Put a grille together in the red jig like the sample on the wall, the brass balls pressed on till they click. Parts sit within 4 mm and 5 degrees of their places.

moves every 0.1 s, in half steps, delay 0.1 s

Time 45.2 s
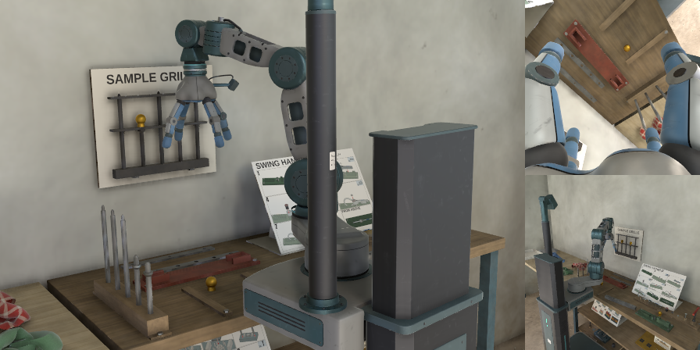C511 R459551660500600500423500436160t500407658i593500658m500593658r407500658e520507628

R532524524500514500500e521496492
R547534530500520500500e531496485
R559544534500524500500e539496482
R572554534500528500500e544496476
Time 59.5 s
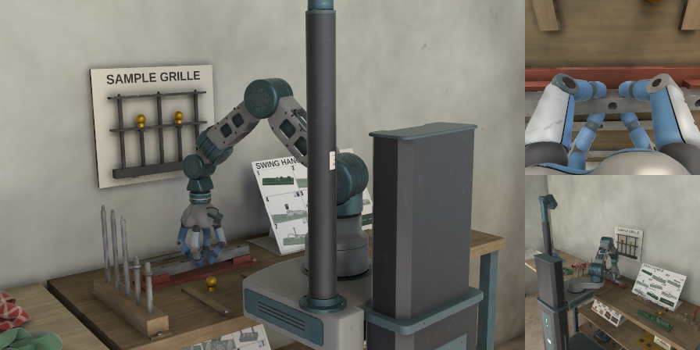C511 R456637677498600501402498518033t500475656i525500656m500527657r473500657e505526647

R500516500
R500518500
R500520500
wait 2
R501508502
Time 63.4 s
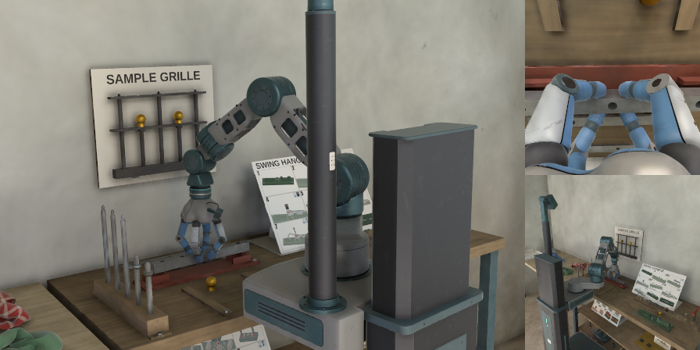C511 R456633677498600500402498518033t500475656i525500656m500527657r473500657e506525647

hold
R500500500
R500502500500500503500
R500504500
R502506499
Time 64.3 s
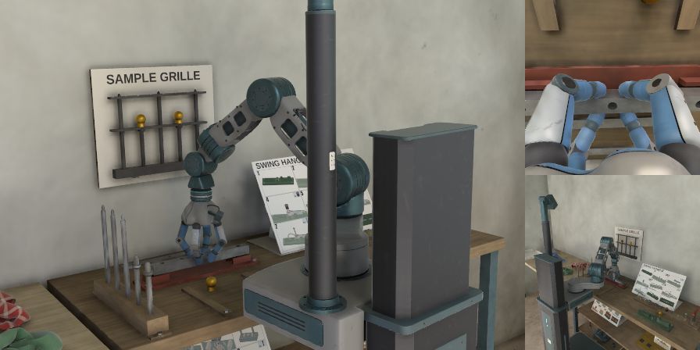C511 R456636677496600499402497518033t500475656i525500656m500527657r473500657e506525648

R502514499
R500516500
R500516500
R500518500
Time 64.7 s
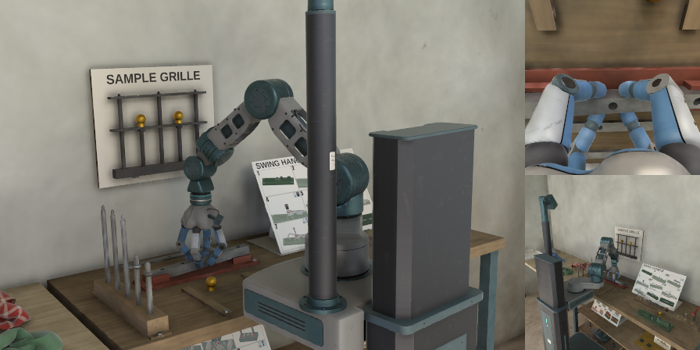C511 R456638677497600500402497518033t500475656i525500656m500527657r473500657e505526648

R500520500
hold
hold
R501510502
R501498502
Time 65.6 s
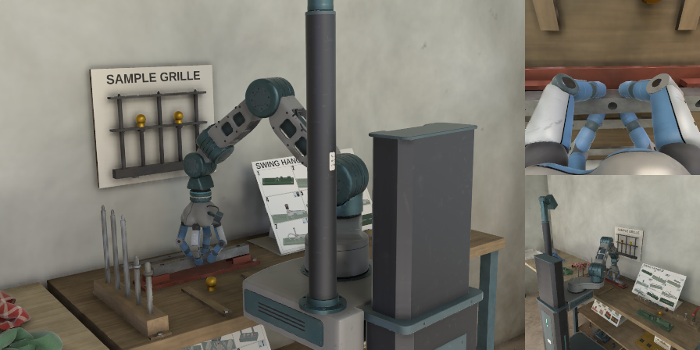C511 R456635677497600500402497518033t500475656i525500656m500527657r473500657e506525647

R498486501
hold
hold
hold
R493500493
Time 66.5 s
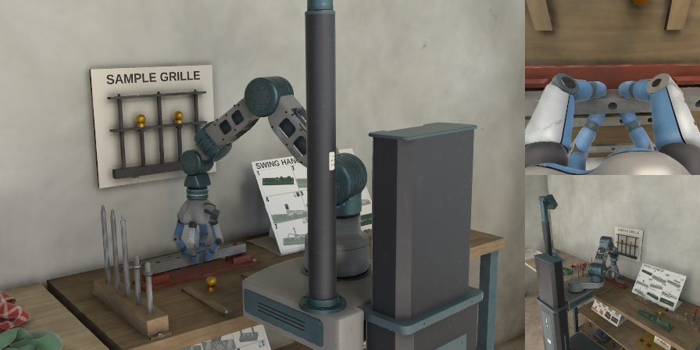C511 R453634675497600499402497518033t500475656i525500656m500527657r473500657e505524647

R502508499
R500512500
R500514500
R500514500
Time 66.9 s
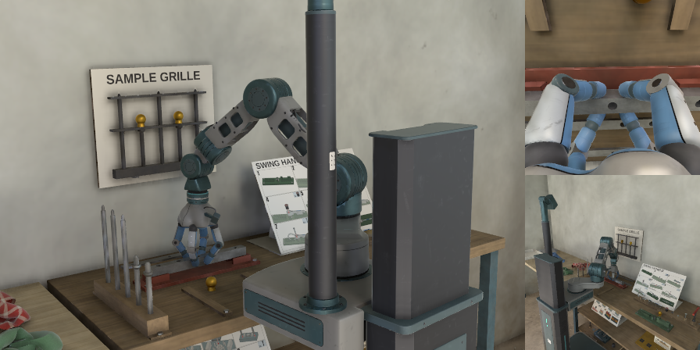C511 R454637675497600499402497518033t500475656i525500656m500527657r473500657e504525647

R500512500
R502512499
R500510500
R500504500
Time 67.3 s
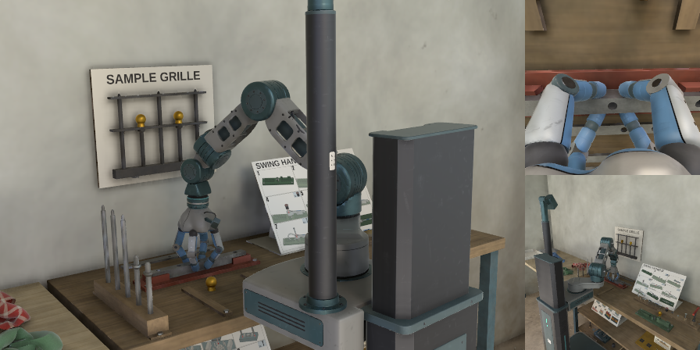C511 R454640675496600499402497518033t500475656i525500656m500527657r473500657e503527648

R500502500
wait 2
R500504500t500513494i482500491m500481491r520500491
Rt500499500i501500500m500499500r501500500e503508500
Rt500498500i502500500m500502500r498500500
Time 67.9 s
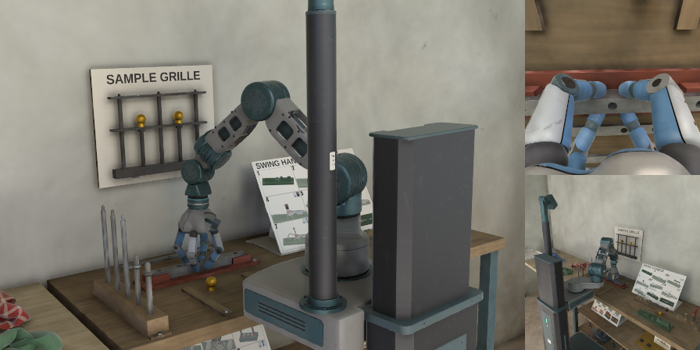C511 R454640675496600499402496518034t500475656i526500656m500527657r472500657e503527648

Rt500496500i504500500m500504500r496500500
Rt500494500i506500500m500506500r494500500
Rt500492501i507500501m500507500r494500500
Ri506500501m500505500r495500500
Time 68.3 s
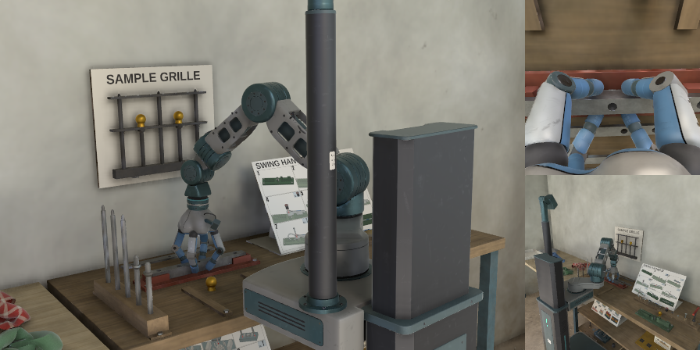C511 R454641675496600499402497518045t500469656i531500656m500533657r467500657e503528648

Rt500497501i503500501m500502500r498500500
R500488500
R500466500
R499446491
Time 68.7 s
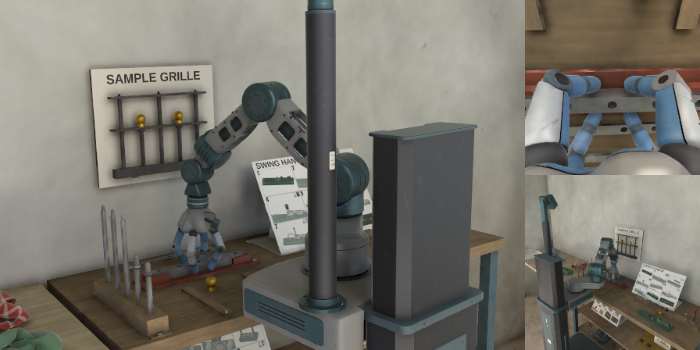C511 R453639675496600499402497518053t500464657i535500657m500536657r464500657e503528648

R494432477
R487428458
R484426437500500497500
R484430423
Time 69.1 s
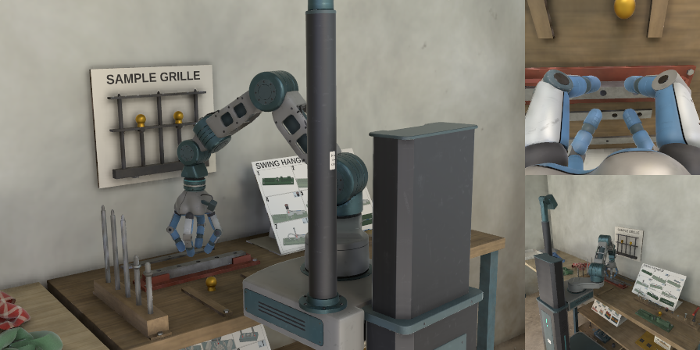C511 R452625669496600500402496518053t500464657i535500657m500536657r464500657e508521643

R482432417
R480434414
R478436415
R475438414498500497500
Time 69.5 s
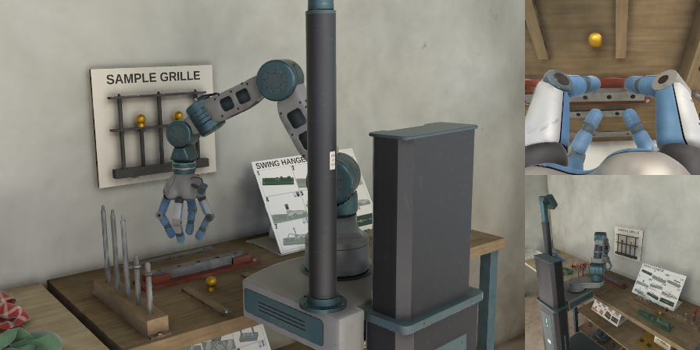C511 R448610651497600500402497518053t500464657i535500657m500536657r464500657e512514633

R471438415
R463440415500498497500
R459442416
R451448419
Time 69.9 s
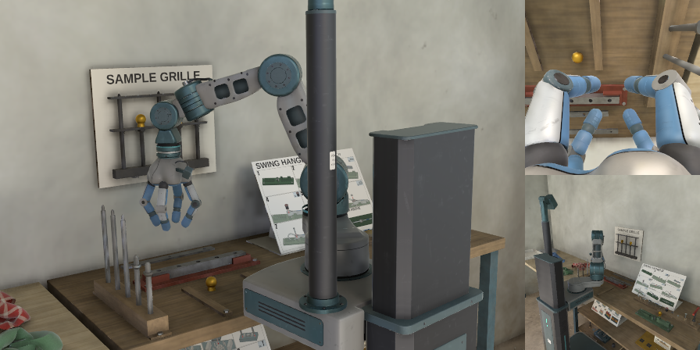C511 R441597633498600500402498518053t500464657i535500657m500536657r464500657e512511627

R444450422499500498500
R436456425
R428460431499500498500e431520476
R431470442
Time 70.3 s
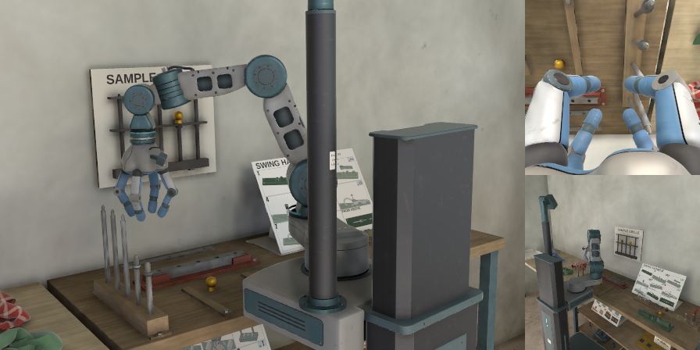C511 R429587617499600500402499518053t500464657i536500657m500536657r464500657e503511621

R442480458
R462502475500500500500
R483528490
R496544498
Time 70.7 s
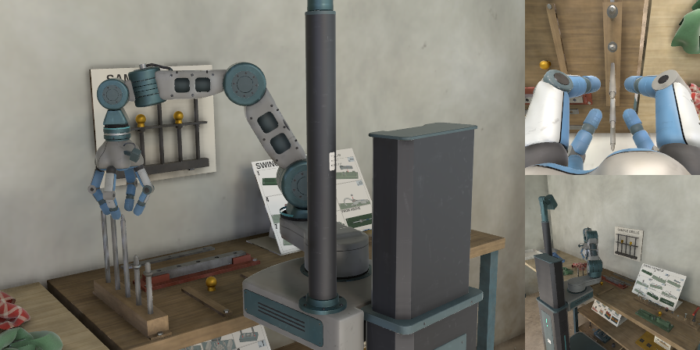C511 R419585609500600500402500518053t500464657i536500657m500536657r464500657e491515617

R501548502
R500538500
R500518500
hold
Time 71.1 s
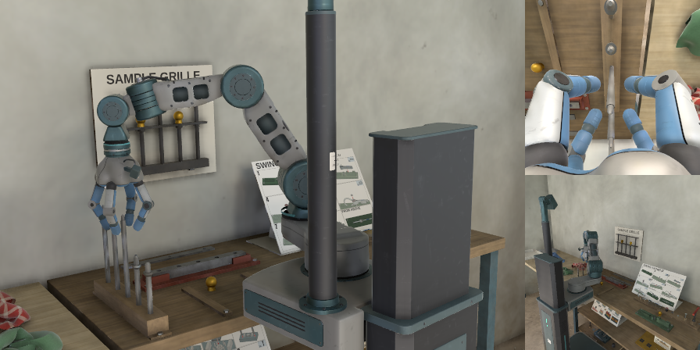C511 R418593609500600500402500518053t500464657i536500657m500536657r464500657e489516617

R501500502
hold
R501500502t500505500i495500500m500496500r505500500
hold
R502498503t500505500i495500500m500496500
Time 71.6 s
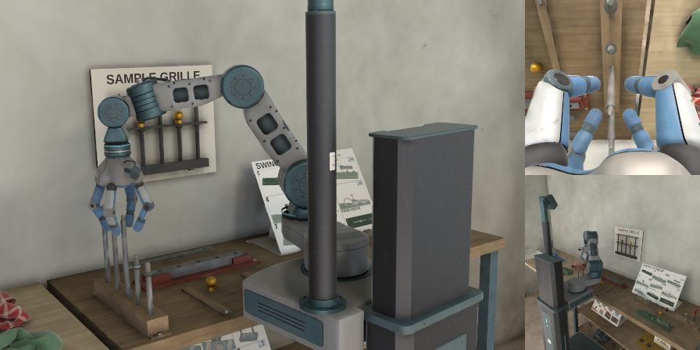C511 R418593609500600500402500518051t500465658i535500657m500535657r465500657e489516617

Rt500505500i495500500m500496500r505500500
Rt500505500i495500500m500496500
Rt500505500i495500500m500496500r505500500
Rt500505500i495500500m500496500r505500500
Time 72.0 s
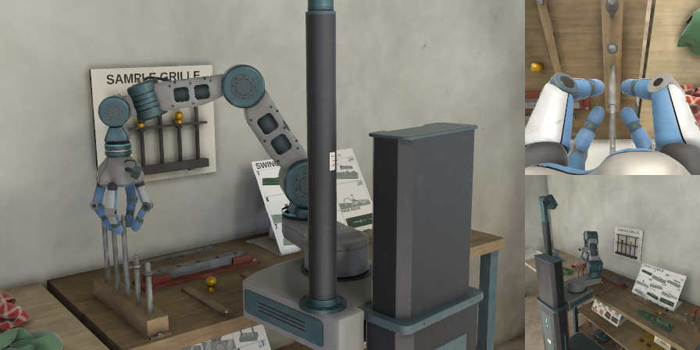C511 R419593610500600500402500518039t500472658i528500657m500530657r471500657e490516617

Rt500505500i495500500m500496500r505500500
Rt500505500i495500500m500496500r505500500
Rt500505500i495500500m500496500r505500500
Rt500505500i495500500m500496500r505500500
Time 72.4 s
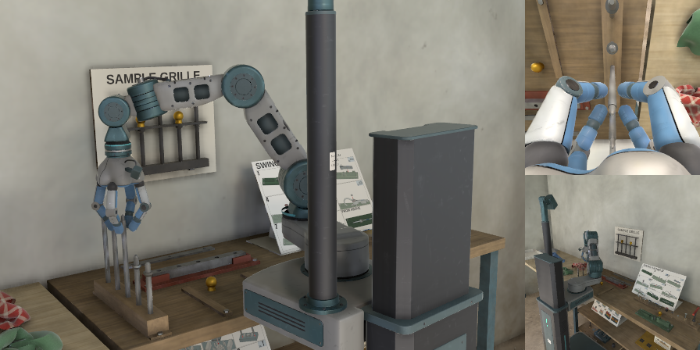C511 R419593610500600500402500518028t500478658i523500658m500526657r476500657e490516617

Rt500505500i495500500m500496500r505500500
Rt500505500i495500500m500496500r505500500
Rt500505500i495500500m500496500r505500500
Rt500505500i495500500m500496500r505500500
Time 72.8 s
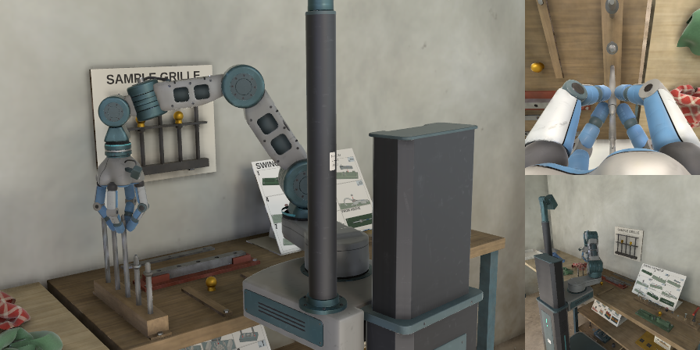C511 R419593610500600500402500518018t500485658i517500658m500521657r482500657e490516617

Rt500505500i495500500m500496500r505500500
Rt500506500i494500500m500496500r505500500
Rt500501499i498500499m500500501r501500499
R500488500t500510494i485500491m500486493r515500492
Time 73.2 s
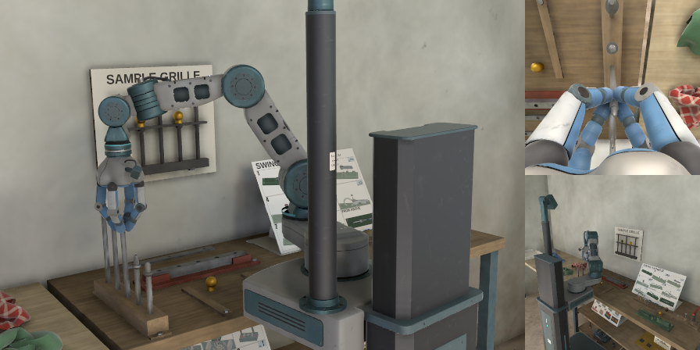C511 R419593610500600500402500518009t500489659i513500659m500518658r486500658e490516617

R500466500t500518487i472500480m500472482r528500481
R500446500t500524483i464500472m500463473r537500472
R502438503
R512446516t500521486r535500473
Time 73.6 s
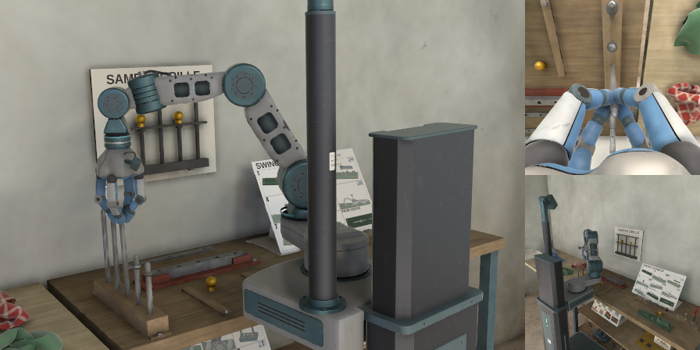C511 R419587610500600500402500518005t500492656i511500657m500517657r488500657e490515617

R528458539
R546470563m500464473
R557480579
R563486588
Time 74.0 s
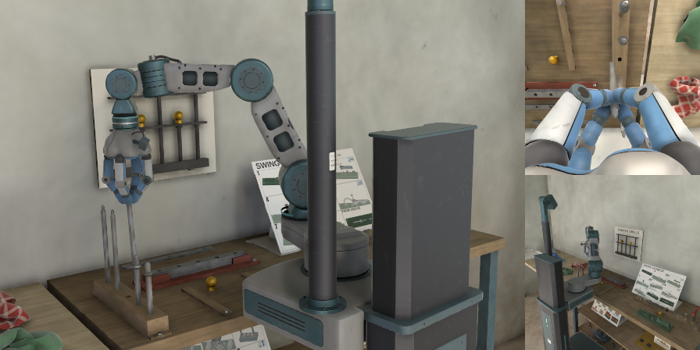C511 R424578617500600500402500518005t500492656i511500657m500516657r488500657e496513620

R566490591
R566490591
R566490591
R566490591
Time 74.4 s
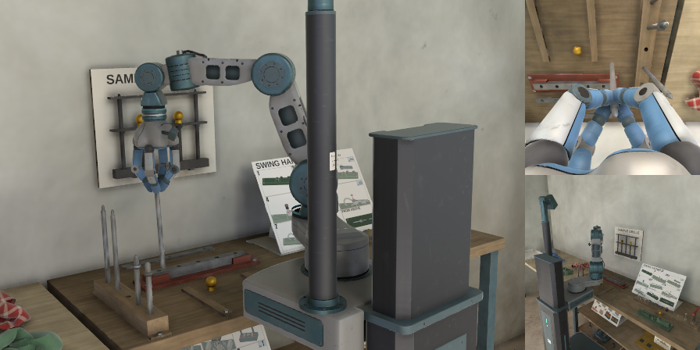C511 R438576636500600500402500518005t500492656i511500657m500516657r488500657e509510626

R566492591
R566496591
R564502589
R564506589e533506525
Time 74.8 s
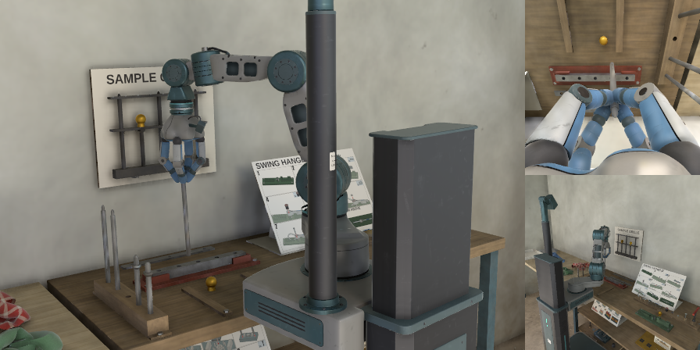C511 R452574655500600500402500518005t500492656i511500657m500516657r488500657e519509630

R563512590
R564516589t500520486i466501473m500464472r535501473
R563518588i466501473r535501473
R561518584i465501473r535501473
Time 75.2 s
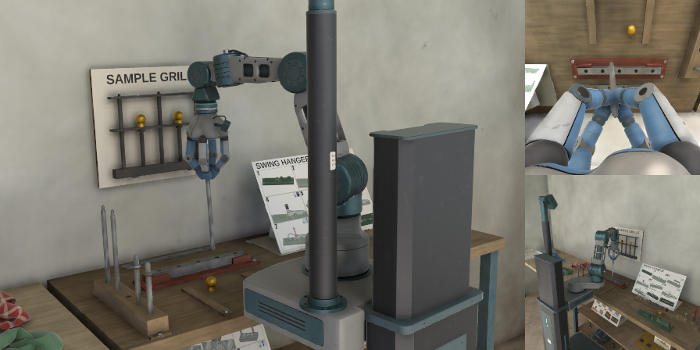C511 R465577674500600499402500518005t500492656i511500657m500516657r488500657e526510635

R556518578t500520487i466502474m500464473r535502473
R541520560i466502474r535502473
R523522535i466502474r535502473
R511516515i466502474r535502473
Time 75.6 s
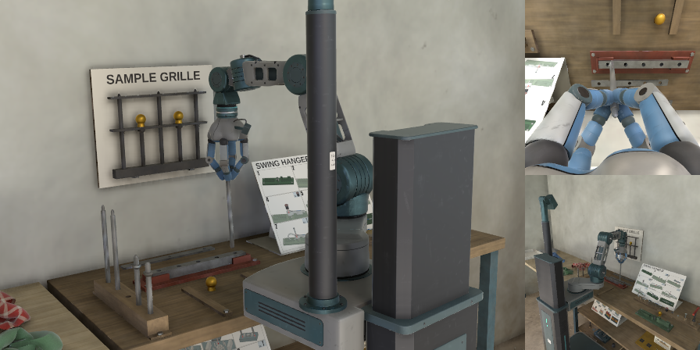C511 R477581690500600499402500518005t500492656i511500657m500516657r488500657e529512641

Ri466502474r535502473
R500500500i466502474r535502473
Ri466502473r535502473
Rt500520487i466502473m500464472r535502473
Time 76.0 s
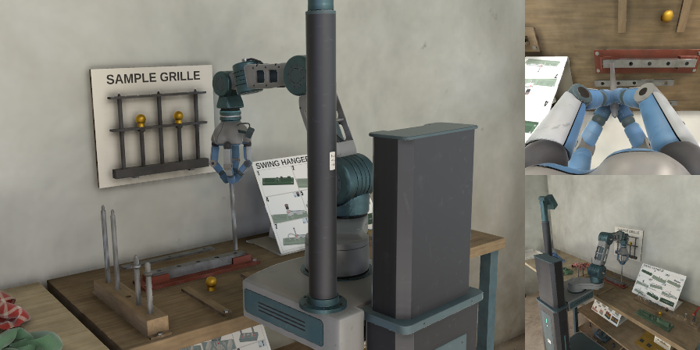C511 R478583692500600500402500518005t500492656i511500657m500516657r488500657e529512642

R500500500i466502473r535502473
R497502502i466502474r535502473
R497504502t500519488i466502474r535502473
R498504501i466502474r535502473
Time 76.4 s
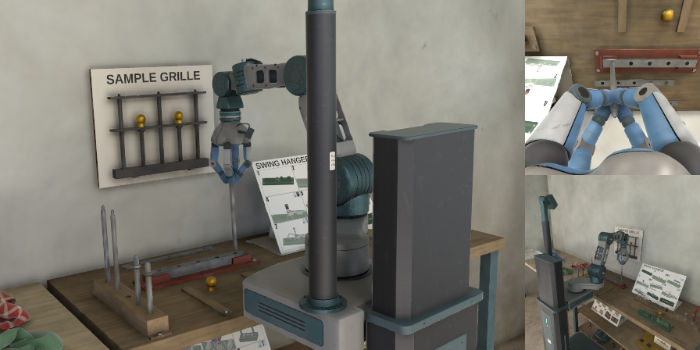C511 R478584692500600500402500518005t500492656i511500657m500516657r488500657e529512642

R500506500i466502474r535502473
R500506500i466503474r535502473
R500508500i466503474r535503473
R500510500i466503474r535503473
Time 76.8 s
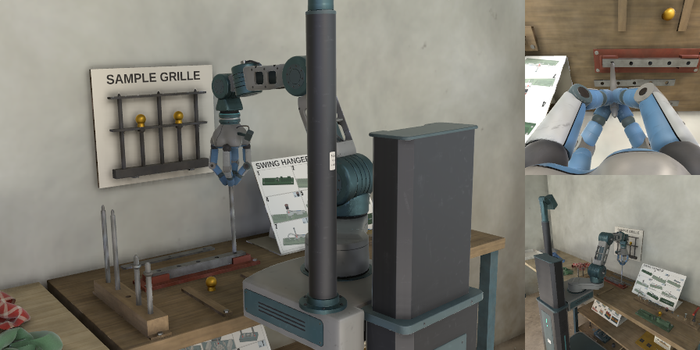C511 R478585693500600500402500518005t500492656i511500657m500516657r488500657e528512642

R502512499i466503474r535503473
R505516496i466503474m499463472r535503473
R508518497i466503474r535503473
R508522497i466503474r535503473
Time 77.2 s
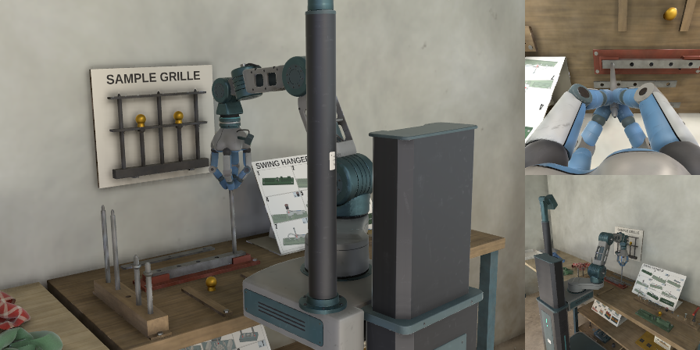C511 R478588692500600500402500518005t500492656i511500657m500516657r488500657e529513642

R505518496i466503474r535503473
R503508498i466503474m499463471r535503472
Ri466503474m499463471r535503472
R500502500i466503474m499463471r535503472
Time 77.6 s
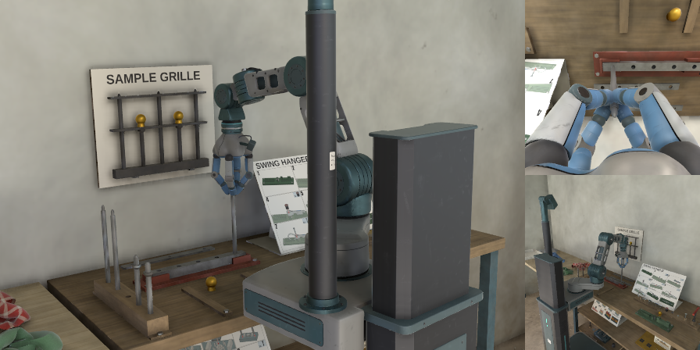C511 R479592692500600500402500518005t500492656i511500657m500516657r488500657e529513642

Rt500518488i466503474m499463471r535503473
Rt500510495i481502489m500479488r519502489
Rt500501500i499500500m500501500r499500500
Rt500498500i502500500m500502500r498500500
R500504500t500496500i504500500m500504500r496500500
Rt500487499i511500499m500509499r490500499
Rt500487501i511500500m500511500r489500500
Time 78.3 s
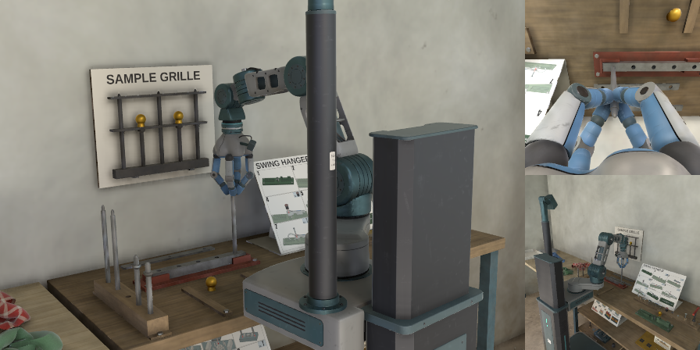C511 R479592692500600500402500518011t500489657i513500658m500519657r485500657e529513642

Ri508500500m500505500r493500500
Rm500498500
R500488500m500496500
R500466500r501500500
